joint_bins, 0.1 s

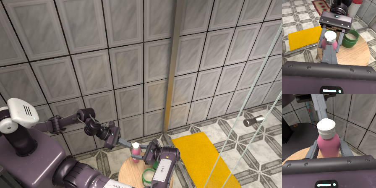R joints -4 104 -18 104 -35 73 -147, 378 -300 535, -8 92 -39, 100 9 0, 51. L joints 51 -3 -55 108 -66 -45 -98, 367 -263 585, 26 -80 -54, -95 -31 0, 0. Torso joints 229. Camera -132 -608 1530, 64 34 -69, 46 -89 -1

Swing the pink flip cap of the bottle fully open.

128 128 128 128 128 128 128 110 129 126 127 126 129 128 127 0 128
